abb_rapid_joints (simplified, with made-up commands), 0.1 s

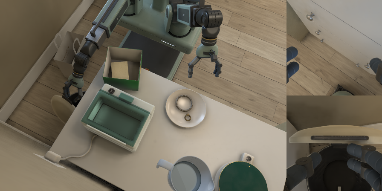R joints 1 85 66 -3 -44 97, 697 -196 577, 66 -6 -75, -11 -99 -2, 35, tips 0 -27 146, 12 25 147, -12 26 147. L joints 32 136 12 0 -106 90, 410 395 895, 42 27 -87, 53 -85 0, 99, tips 0 59 146, 12 -58 147, -12 -58 146. Torso joints 289. Camera 951 328 1797, -34 -13 -93, -43 90 3
T_ROB_R: MoveAbsJ [1.4,85.4,66.5,-3.2,-43.8,96.9], v10, fine, tool0;
T_ROB_R: g_MoveTo 35.3;
T_ROB_R: Set_thumb [0.0,-26.8,145.8];
T_ROB_R: Set_index [11.5,25.3,146.6];
T_ROB_R: Set_middle [-11.5,25.9,146.8];
T_ROB_L: MoveAbsJ [31.9,135.6,12.2,-0.3,-105.5,89.8], v10, fine, tool0;
T_ROB_L: g_MoveTo 99.4;
T_ROB_L: Set_thumb [0.0,58.8,145.6];
T_ROB_L: Set_index [11.5,-57.9,146.8];
T_ROB_L: Set_middle [-11.5,-57.7,146.5];
Set_torso [288.7];

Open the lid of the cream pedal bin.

T_ROB_R: MoveAbsJ [2.2,86.0,106.9,-3.1,-39.6,96.1], v1500, fine, tool0;
T_ROB_R: Set_thumb [0.0,-27.0,145.6];
T_ROB_R: Set_index [11.5,25.1,146.6];
T_ROB_R: Set_middle [-11.5,25.4,146.9];
T_ROB_L: g_MoveTo 99.9;
T_ROB_L: Set_thumb [0.0,59.0,145.5];
T_ROB_L: Set_index [11.5,-57.9,146.7];
T_ROB_L: Set_middle [-11.5,-58.2,146.4];
